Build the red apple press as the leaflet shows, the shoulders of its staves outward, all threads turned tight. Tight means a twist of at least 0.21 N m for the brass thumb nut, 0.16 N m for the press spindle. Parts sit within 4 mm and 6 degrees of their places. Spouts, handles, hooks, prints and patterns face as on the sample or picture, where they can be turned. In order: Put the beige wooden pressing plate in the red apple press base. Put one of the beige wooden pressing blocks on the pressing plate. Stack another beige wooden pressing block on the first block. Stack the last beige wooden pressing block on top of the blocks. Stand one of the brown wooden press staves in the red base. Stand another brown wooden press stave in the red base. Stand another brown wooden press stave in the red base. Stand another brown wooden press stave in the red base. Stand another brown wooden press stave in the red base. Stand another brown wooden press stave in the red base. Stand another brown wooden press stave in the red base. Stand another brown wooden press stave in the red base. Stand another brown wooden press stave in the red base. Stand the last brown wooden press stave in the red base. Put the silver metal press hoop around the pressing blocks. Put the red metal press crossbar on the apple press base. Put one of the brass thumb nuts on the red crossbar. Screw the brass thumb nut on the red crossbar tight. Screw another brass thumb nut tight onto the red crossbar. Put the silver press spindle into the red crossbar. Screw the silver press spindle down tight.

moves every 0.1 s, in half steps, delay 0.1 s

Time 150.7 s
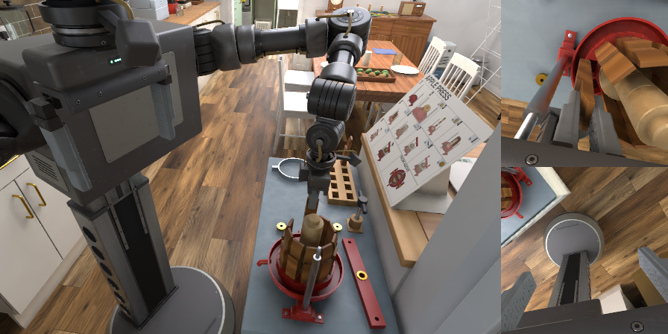C537 R467549319500600500446500416110e420485276 L544634388500600500486500401011e562539440

L496500488
L496500488
L496500488501500498500
L498500489
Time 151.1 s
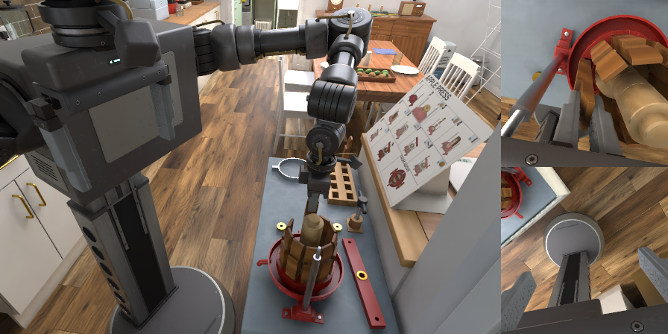C537 R466549319500600500446500416110e420485276 L544635386500600501486501401011e562540438

L496502488
L498502489
L498504492e496498485
L499508497
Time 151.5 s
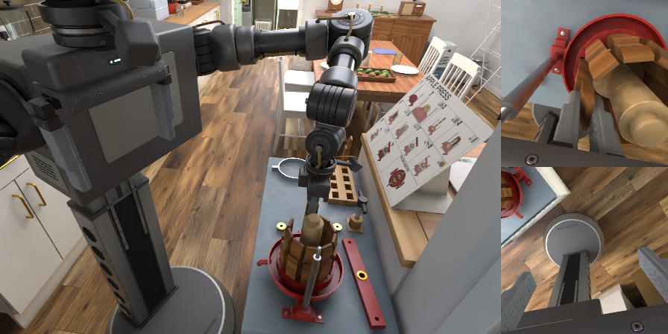C537 R466549319500600500446500416110e420485276 L543635383500600501486501401011e561540435

L500512500
L499512502
L500512500
L500512500
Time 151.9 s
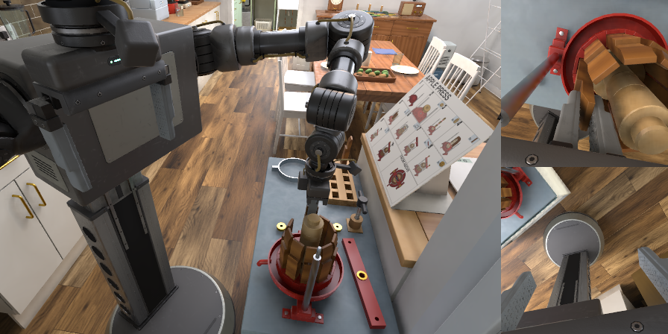C537 R467549319500600500446500416110e420485276 L543637383500600501486501401011e561541434

L500512500
L500512500
L498512499
L498512499
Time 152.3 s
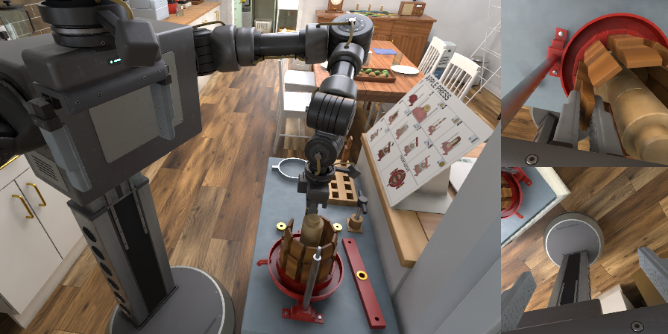C537 R467549319500600500446500416110e420485276 L543640383500600501486501401011e562542433

L500512500500500500500
L500512500
L500512500
L500510500
